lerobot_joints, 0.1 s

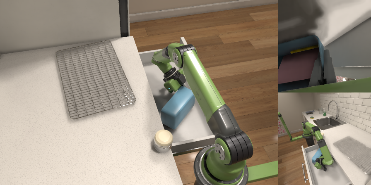R joints -7 75 64 -59 105 126, 378 -59 802, -60 -50 -62, 64 -77 0, 2. Camera -287 337 1748, 62 -15 -77, -22 -97 0
{"j1.pos": -6.5, "j2.pos": 75.5, "j3.pos": 64.1, "j4.pos": -58.9, "j5.pos": 105.3, "j6.pos": 125.9, "grip.pos": 2}

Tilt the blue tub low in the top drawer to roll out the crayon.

{"j1.pos": -6.7, "j2.pos": 76.4, "j3.pos": 62.5, "j4.pos": -60.7, "j5.pos": 108.3, "j6.pos": 124.1, "grip.pos": 0}
